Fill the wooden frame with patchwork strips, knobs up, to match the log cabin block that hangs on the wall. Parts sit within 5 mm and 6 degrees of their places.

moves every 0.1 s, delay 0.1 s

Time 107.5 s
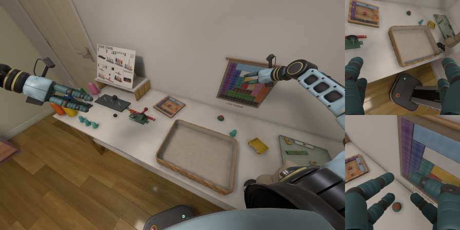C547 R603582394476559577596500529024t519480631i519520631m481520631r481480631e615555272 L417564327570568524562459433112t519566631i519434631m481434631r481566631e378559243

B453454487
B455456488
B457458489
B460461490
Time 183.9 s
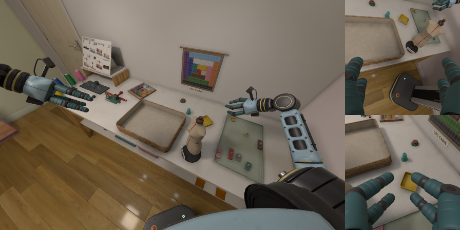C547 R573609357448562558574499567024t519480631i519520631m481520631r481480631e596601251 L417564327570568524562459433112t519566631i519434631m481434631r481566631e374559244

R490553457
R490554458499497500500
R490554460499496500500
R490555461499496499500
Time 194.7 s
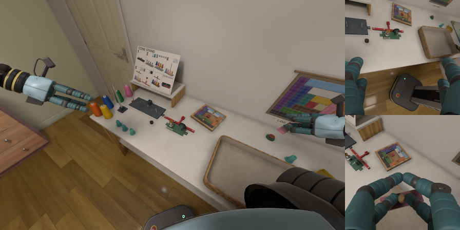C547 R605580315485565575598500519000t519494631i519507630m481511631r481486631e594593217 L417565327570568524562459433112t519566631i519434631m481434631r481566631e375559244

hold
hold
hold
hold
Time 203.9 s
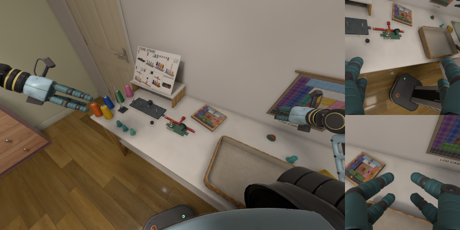C547 R620588329521566572596500471024t519480631i519520631m481520631r481480631e596594225 L417564327570568524562459433112t519566631i519434631m481434631r481566631e374559245

R532482447499513500500e487501479
R529485453499511500500e489501482
R522489464500508500500
R513494478
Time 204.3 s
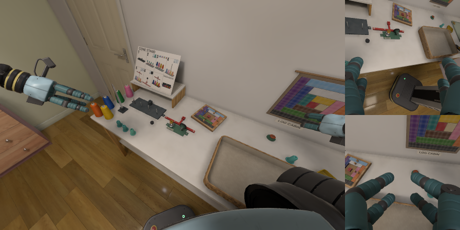C547 R629583314530566569592500460024t519480631i519520631m481520631r481480631e593594220 L417564327570568524562459433112t519566631i519434631m481434631r481566631e374560245

hold
hold
hold
hold
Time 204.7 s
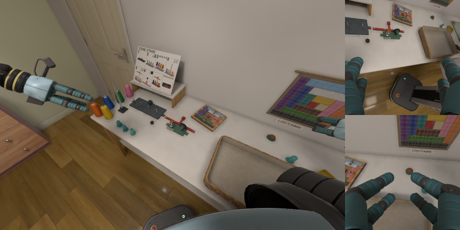C547 R633581308533566567590500456024t519480631i519520631m481520631r481480631e592595218 L417564327570568524562459433112t519566631i519434631m481434631r481566631e374560245

hold
hold
R501500498
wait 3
R500500499
B496497500
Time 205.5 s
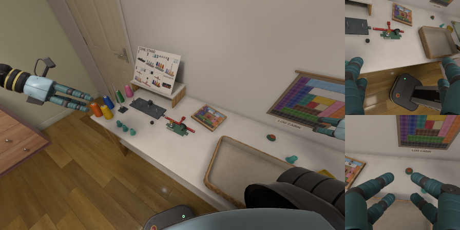C547 R633581308533566567590500456024t519480631i519520631m481520631r481480631e591595218 L417564327570568524562459433112t519566631i519434631m481434631r481566631e374560245

B490491499
B483484498
B476478496
B469473496
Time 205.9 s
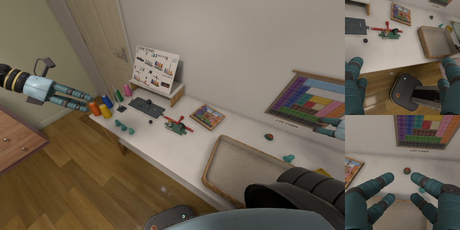C547 R633581308533566567590499456024t519480631i519520631m481520631r481480631e593595217 L417565327570567524562459433112t519566631i519434631m481434631r481566631e376559244

B464468495
B459464495
B456460494
B453457494
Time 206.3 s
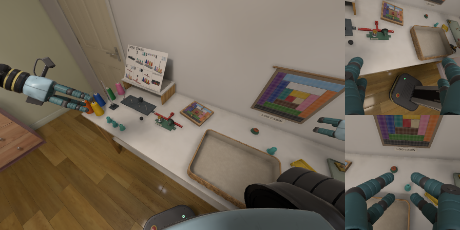C547 R633581308533566567590500456024t519480631i519520631m481520631r481480631e595595215 L417564327570568524562459433112t519566631i519434631m481434631r481566631e378560243

B451456493
B449455493
B449455493
B450456494
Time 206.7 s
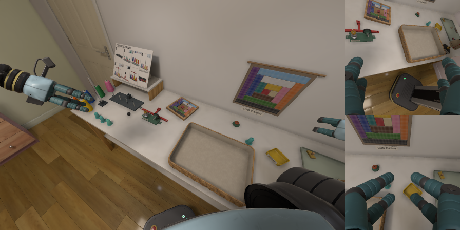C547 R633582308533566567590500456024t519480631i519520631m481520631r481480631e595595215 L417564327570568524562459433112t519566631i519434631m481434631r481566631e378560243

B453458494
B456460494
B460464494
B464468495
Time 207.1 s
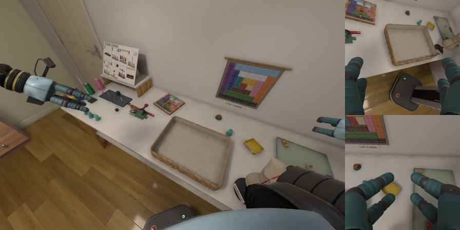C547 R633582308533566567590500456024t519480631i519520631m481520631r481480631e593595216 L417564327570568524562460433112t519566631i519434631m481434631r481566631e376560244

B470473496
B476479497
B483485498
B490491499
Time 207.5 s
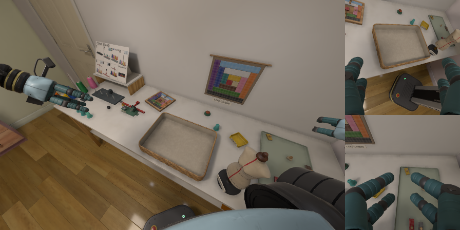C547 R632582308533566568590500456024t519480631i519520631m481520631r481480631e591595218 L416564327569568524562460433112t519566631i519434631m481434631r481566631e374560245

hold
hold
hold
hold
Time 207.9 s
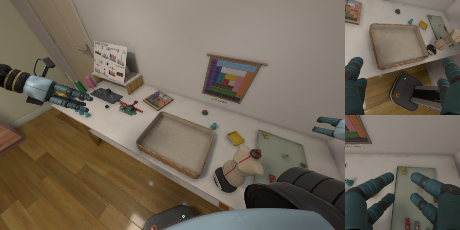C547 R633582308533566567590500456024t519480631i519520631m481520631r481480631e591595218 L417564327570568524562460433112t519566631i519434631m481434631r481566631e374560245

hold
hold
hold
hold
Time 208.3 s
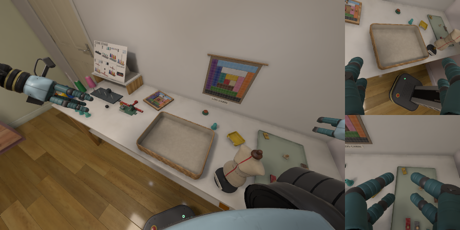C547 R633582308533566567590500456024t519480631i519520631m481520631r481480631e591595218 L417564327570568524562460433112t519566631i519434631m481434631r481566631e374560245

hold
hold
hold
R509507500500503500500
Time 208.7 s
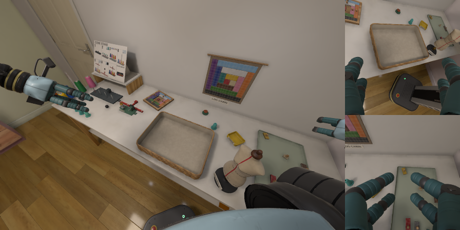C547 R633582308533566567590500456024t519480631i519520631m481520631r481480631e592595217 L417564327570568524562459433112t519566631i519434631m481434631r481566631e375560245

R517514502500507500500
R527524504500512500500
R534531504500516500500
R539538503500519500500
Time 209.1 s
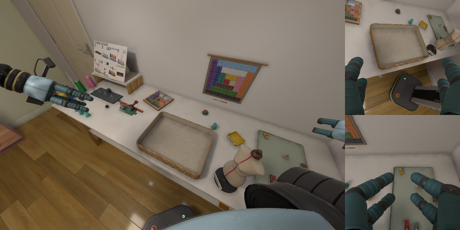C547 R639587309539566564586500448024t519480631i519520631m481520631r481480631e591596219 L417564327570568524562459433112t519566631i519434631m481434631r481566631e374560245

R541542500499521500500
R541544498499523500500e497508510
R539544496499524500500e498509512
R537544495500524500500e497510514
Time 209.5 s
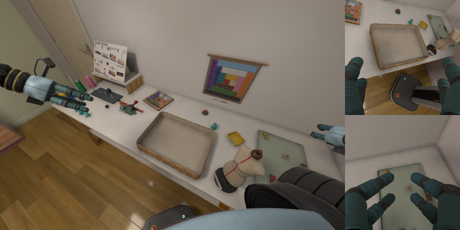C547 R652599310551567554573500432024t519480631i519520631m481520631r481480631e590598221 L417564327570568524562460433112t519566631i519434631m481434631r481566631e374560245

R535543494500524500500e497512517
R533544493500524500500e496512519
R532545492499524500500
R531546491499523500500
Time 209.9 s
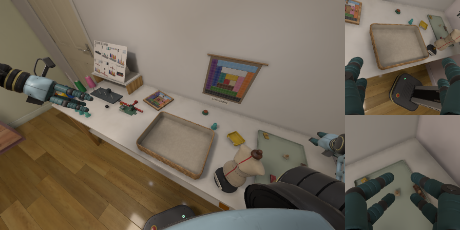C547 R664614308563568538551501414024t519480631i519520631m481520631r481480631e589602226 L417564327570568524562460433112t519566631i519434631m481434631r481566631e374559245

R530547490499523500500
R529550489500524500500e497509528
R527553488500524500500e498507530
R524552489500522500500e499506530
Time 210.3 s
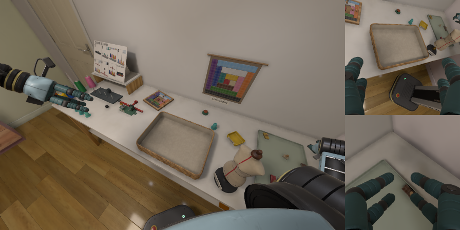C547 R675631304570568519526500404024t519480631i519520631m481520631r481480631e588606235 L417564327570568524562460433112t519566631i519434631m481434631r481566631e374560245

R520551490500519500500e500504530
R514545492500515500500
R509539494500510500500
R505531495500506500500
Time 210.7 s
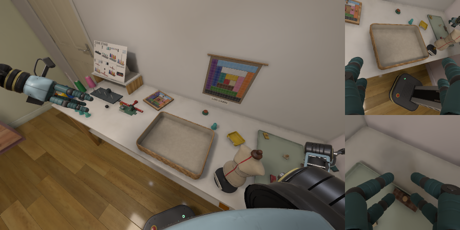C547 R682648301573569503503500400024t519480631i519520631m481520631r481480631e588607245 L417564327570568524562460433112t519566631i519434631m481434631r481566631e374560244

R502524497
R500514498
hold
hold
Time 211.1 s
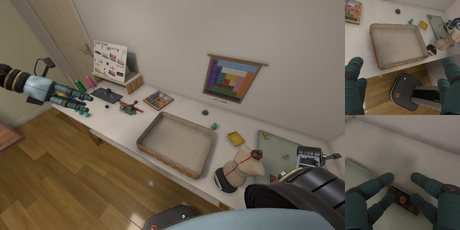C547 R684658299573568499498500400024t519480631i519520631m481520631r481480631e588607249 L417564327570568524562460433112t519566631i519434631m481434631r481566631e374560244

hold
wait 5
R499503499t500504500i500496500m500496500r500504500
R499507499
R499510499t500504500m500496500
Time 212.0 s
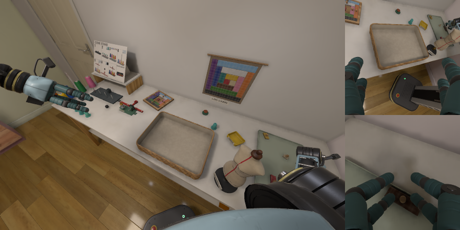C547 R684658299573569499498500400021t519482631i519518631m481519631r481482631e588608250 L417564327570568524562460433112t519566631i519434631m481434631r481566631e374560244

R500510500t500504500i500496500m500496500r500504500
R500509500t500504500m500496500r500504500
R500506499t500504500i500496500m500496500r500504500
Rt500504500i500496500m500496500r500504500
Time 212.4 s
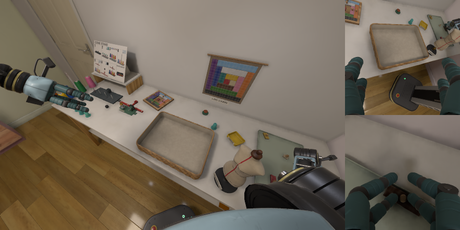C547 R684662300573569499498500400012t519486631i519515630m481515631r481485631e588608251 L417564327570568524562459433112t519566631i519434631m481434631r481566631e374560244

R500501499t500504500m500496500r500504500
Rt500504500i500496500m500501500r500499500
Rt500504500i500496501m500501500
Rt500504501
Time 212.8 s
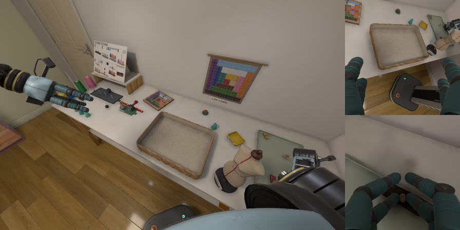C547 R684663300573569499498500400003t519491631i519510631m481513631r481487631e588608251 L417564327570568524562459433112t519566631i519434631m481434631r481566631e374560244

R500499499t500504500i500496500
R499497499t500501500i500498500m500498500r500502500
R499494499t500504498i500493497m500492498r500508498
R500489499r500507498
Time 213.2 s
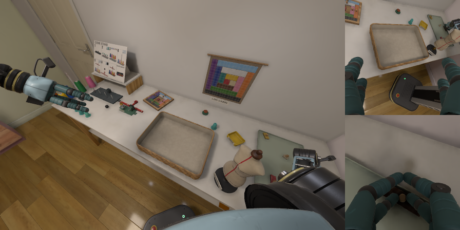C547 R684662300573569499498500400000t519494631i519508632m481514631r481486631e588608251 L417564327570568524562459433112t519566631i519434631m481434631r481566631e374560244

R500484499t500503498m500494498
R500481499i500495498
R499478499e503498492
R498473498500498500500t500503499
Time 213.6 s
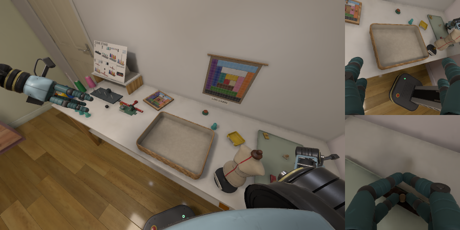C547 R684657300573569499498500400000t519494631i519507631m481512631r481488631e588608249 L417564327570568524562460433112t519566631i519434631m481434631r481566631e374560244

R496466497500496499500
R489457495500491499500
R482449493500486500500t500502499i500496498e496498463
R475445490500481500500e495496455
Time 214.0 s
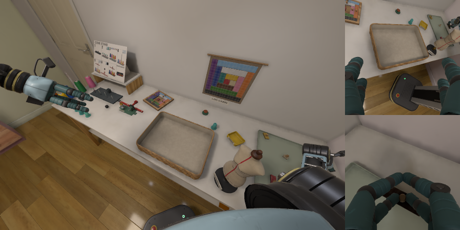C547 R681645299573568504505500400000t519494631i519507631m481512631r481488631e587607241 L417564327570568524562459433112t519566631i519434631m481434631r481566631e374560244

R470445488500478500500e494492451
R466447487500476500500e492490452
R464449487500476500500e492487454
R463450488500476500500e492485457
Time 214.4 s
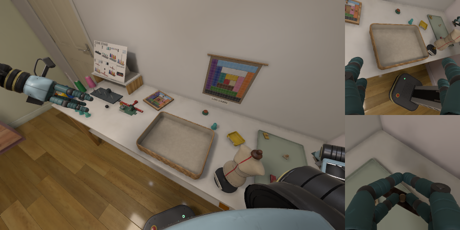C547 R671627296570568522530500404000t519494631i519507631m481512631r481488631e584604225 L417564327570568524562459433112t519566631i519434631m481434631r481566631e374560245

R463451489500476500500e493483461
R462451490500476500500e494481464
R462451490500476500500
R463450491500477500500
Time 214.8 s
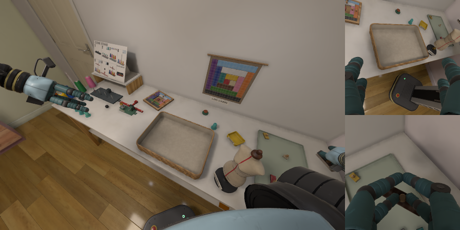C547 R658610293561568540555500416000t519494631i519507631m481512631r481488631e582599212 L417564327570568524562459433112t519566631i519434631m481434631r481566631e374560245

R465450493500479500500e499488485
R470454495500482501500e502496497
R476461497500485501500
R485474498
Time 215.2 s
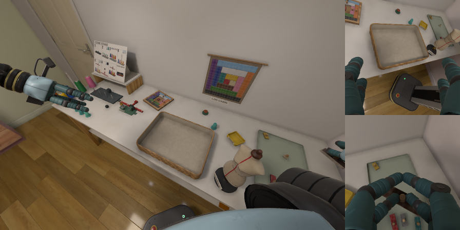C547 R646594292551568553573499431000t519494631i519507631m481512631r481488631e582596209 L417564327570568524562459433112t519566631i519434631m481434631r481566631e375560245

R493487499500495500500t500502499
R498495499i500497498
hold
hold
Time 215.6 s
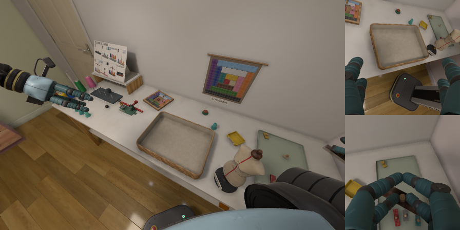C547 R643589292547568556577499436000t519494631i519507630m481512631r481488631e583595209 L417564327570568524562459433112t519566631i519434631m481434631r481566631e374560245

hold
B501501500
B505505501
B512510503
B518515504
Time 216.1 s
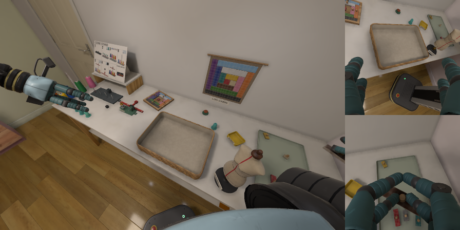C547 R643590292547568556577500436000t519494631i519507630m481512631r481488631e581595210 L417564327569568524562460433112t519566631i519434631m481434631r481566631e372560246

B523520505
B529525507
B534529508
B538533509
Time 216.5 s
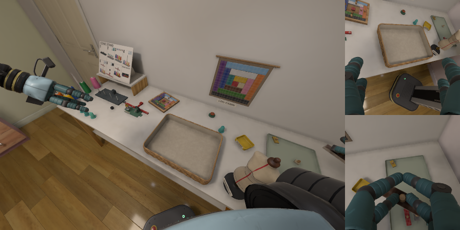C547 R643589292547568556577500436000t519494631i519507630m481512631r481488631e582595209 L417564327570568524562460433112t519566631i519434631m481434631r481566631e374560245

B541536509
B545539510
B548542511
B551544512
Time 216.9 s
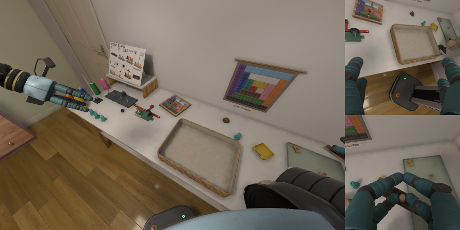C547 R643590292547568556577500436000t519494631i519507630m481512631r481488631e579595211 L417564327570568524562460433112t519566631i519434631m481434631r481566631e371560247

B552545512
B553546512
B553547512
B552546512
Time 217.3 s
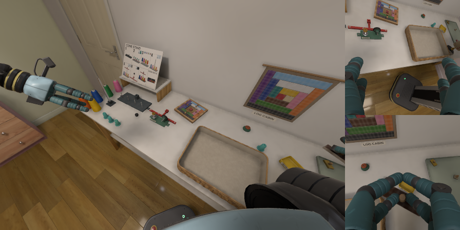C547 R643589292547568556577499436000t519494631i519507630m481512631r481488631e579595211 L417564327570568524562459433112t519566631i519434631m481434631r481566631e371559246

B551545512
B549543512
B547541511
B544538510
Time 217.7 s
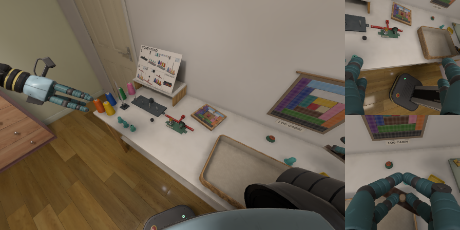C547 R644589291547568556577499436000t519494631i519507630m481512631r481488631e580595211 L417564327570568524562459433112t519566631i519434631m481434631r481566631e372559246

B540535509
B535531508
B531527507
B526522506
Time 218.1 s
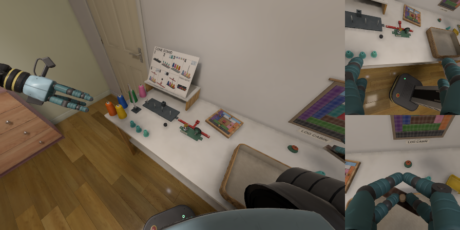C547 R644589291547568556577499436000t519494631i519507630m481512631r481488631e582595209 L417564327570568524562459433112t519566631i519434631m481434631r481566631e373559245

B521518505
B515513504
B509508502
hold
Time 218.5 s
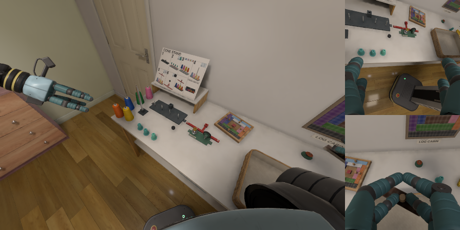C547 R644589291547568556577499436000t519494631i519507630m481512631r481488631e583595208 L417565327570568524562459433112t519566631i519434631m481434631r481566631e375559244

hold
hold
hold
hold
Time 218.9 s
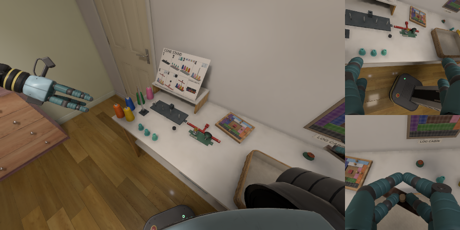C547 R643589291547568556577500436000t519494631i519507630m481512631r481488631e582595209 L417564327570568524562460433112t519566631i519434631m481434631r481566631e374560245

hold
hold
hold
R500501500
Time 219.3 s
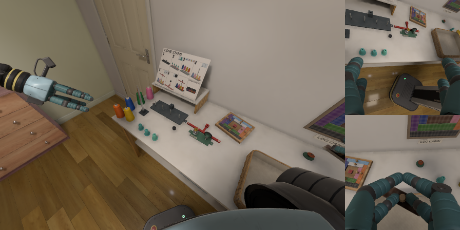C547 R643589292547568556577499436000t519494631i519507630m481512631r481488631e583595209 L417564327570568524562459433112t519566631i519434631m481434631r481566631e375559245

R497505509500499500500
R492509520
R488516533500498500500
R484521542500497500500
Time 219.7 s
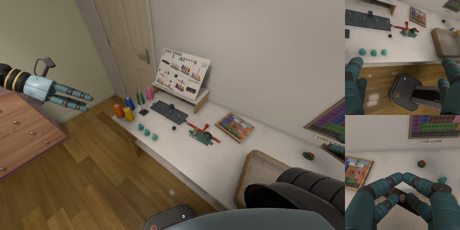C547 R642591296547568556577499437000t519494631i519507630m481512631r481488631e584596211 L417564327570568524562460433112t519566631i519434631m481434631r481566631e374560245

R481525549500496500500
R479528553500495500500e513506524
R477530555500495500500e514506526
R476531556501495500500e513506529
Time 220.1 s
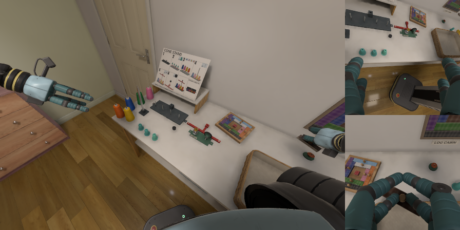C547 R636600313544569558580499440000t519494631i519507630m481512631r481488631e589598219 L417564327570568524562460433112t519566631i519434631m481434631r481566631e374560245

R475531555501495500500e511507532
R475532555501494500500e510507534
R475533554500494500500e508506535
R476534553500494500500e507506537
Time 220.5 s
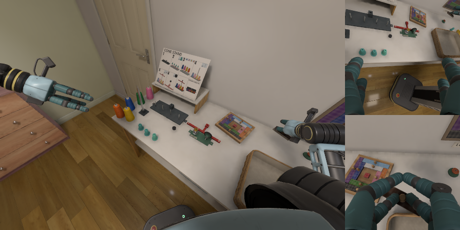C547 R628611332541568560583499445000t519494631i519507630m481512631r481488631e592601230 L417564327570568524562460433112t519566631i519434631m481434631r481566631e374559245

R476535553500494500500e504506538
R476536552501494500500e502507539
R476537551501494501500e499506540
R476539550501494501500e495506541
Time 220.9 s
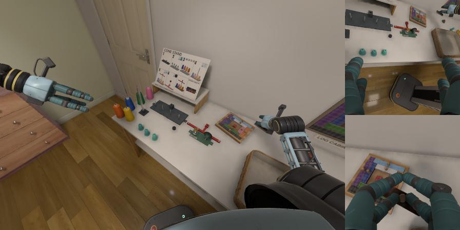C547 R621622349537569562586499450000t519494631i519507630m481512631r481488631e594602240 L417564327570568524562460433112t519566631i519434631m481434631r481566631e374559244

R477541549501495500500e492506541
R478543546500495500500
R480544541500495500500
R482545534
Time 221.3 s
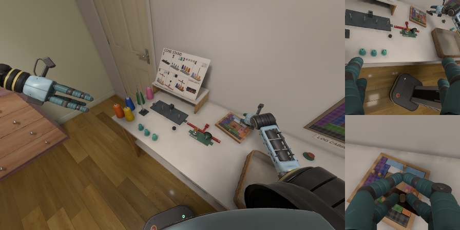C547 R613638368533569565589499455000t519494631i519507630m481512631r481488631e590605257 L417564327570568524562460433112t519566631i519434631m481434631r481566631e374559244

R487543524501497500500
R491540515
R495532507
R497525502500499501500
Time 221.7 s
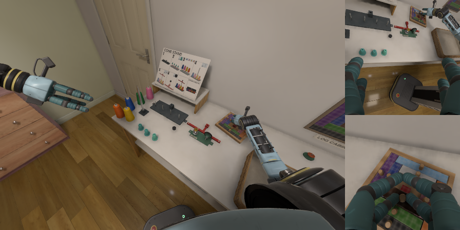C547 R609652376531568566591499458000t519494631i519507630m481512631r481488631e585608264 L417564327570568524562460433112t519566631i519434631m481434631r481566631e374559244

R499515499
hold
hold
hold
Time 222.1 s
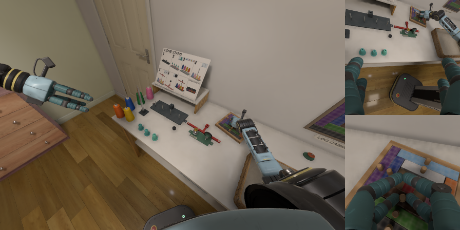C547 R608658377530569566591499459000t519494631i519507630m481512631r481488631e583608265 L417564327570568524562460433112t519566631i519434631m481434631r481566631e374559244

hold
R500501499
R500503498
R500504498
R500505498
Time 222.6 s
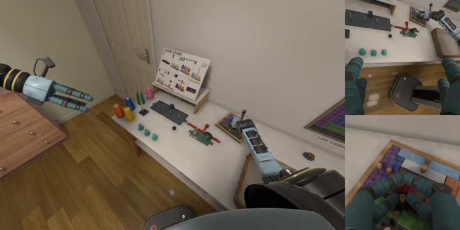C547 R608658377530569566591500459000t519494631i519507630m481512631r481488631e583608265 L417564327570568524562459433112t519566631i519434631m481434631r481566631e374559244

R500506499
R500506499
R500506499
R500505499
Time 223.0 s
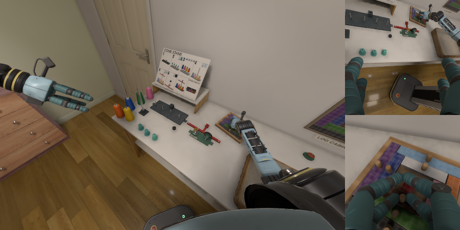C547 R608661376530569566591500459000t519494631i519507630m481512631r481488631e582609265 L417564327570568524562459433112t519566631i519434631m481434631r481566631e374559244

hold
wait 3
Rt500500499i500498499m500496498r500504498
Rt500494500i500505500m500501499r500499499
Rt500487501i500512501m500506500r500494500
